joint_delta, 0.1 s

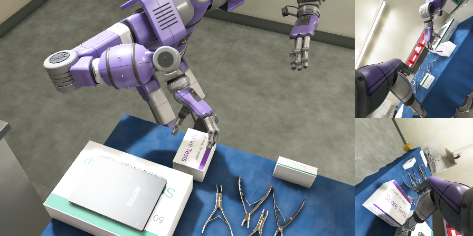R joints -22 86 66 141 59 -74 17, 431 -347 115, 22 -44 -87, 92 39 4, 92, tips 15 -7 124, 21 101 126, 4 100 125, -13 101 122. L joints 123 59 -78 126 81 -35 -7, 497 41 192, 52 -30 -80, -16 89 -43, 96, tips 15 12 123, 21 -106 124, 4 -106 125, -13 -107 122. Torso joints 375. Camera 837 -784 870, -48 45 -75, 69 73 -1

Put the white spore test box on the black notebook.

R497529493500494498502500t500501500i500500500m500500500r500500500 Lt500500500
